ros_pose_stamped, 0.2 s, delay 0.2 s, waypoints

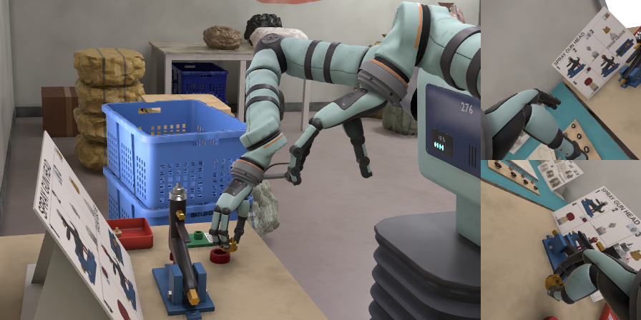R 446 -161 871, 0 0 -100, 85 52 0, 19, tips 13 25 105, 20 56 105, 6 56 105. L 419 200 1111, 0 0 -100, -100 0 0, 81, tips 13 10 103, 18 -89 104, 3 -90 105. Base. Camera 762 948 1350, -27 -92 -27, -96 27 4
right_pose: {position: {x: 0.4460, y: -0.1614, z: 0.8712}, orientation: {x: -0.490, y: -0.872, z: 0.000, w: 0.002}}
right_gripper: {position: 0.0185}
right_thumb: {thumb_x: 0.0127, thumb_y: 0.0251, thumb_z: 0.1046}
right_index: {index_x: 0.0197, index_y: 0.0559, index_z: 0.1049}
right_middle: {middle_x: 0.0058, middle_y: 0.0564, middle_z: 0.1055}
left_pose: {position: {x: 0.4189, y: 0.2004, z: 1.1111}, orientation: {x: 0.707, y: -0.707, z: 0.000, w: 0.001}}
left_gripper: {position: 0.0806}
left_thumb: {thumb_x: 0.0127, thumb_y: 0.0103, thumb_z: 0.1033}
left_index: {index_x: 0.0178, index_y: -0.0890, index_z: 0.1043}
left_middle: {middle_x: 0.0034, middle_y: -0.0895, middle_z: 0.1053}
base: {forward: 0.0000, left: 0.0000, turn_left: 0.000}

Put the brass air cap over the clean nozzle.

right_pose: {position: {x: 0.4544, y: -0.1610, z: 0.9631}, orientation: {x: -0.515, y: -0.857, z: 0.000, w: 0.002}}
right_gripper: {position: 0.0027}
right_thumb: {thumb_x: 0.0137, thumb_y: 0.0366, thumb_z: 0.1016}
right_index: {index_x: 0.0197, index_y: 0.0504, index_z: 0.1039}
right_middle: {middle_x: 0.0049, middle_y: 0.0503, middle_z: 0.1030}
left_pose: {position: {x: 0.4186, y: 0.2000, z: 1.1113}, orientation: {x: 0.707, y: -0.707, z: 0.000, w: 0.001}}
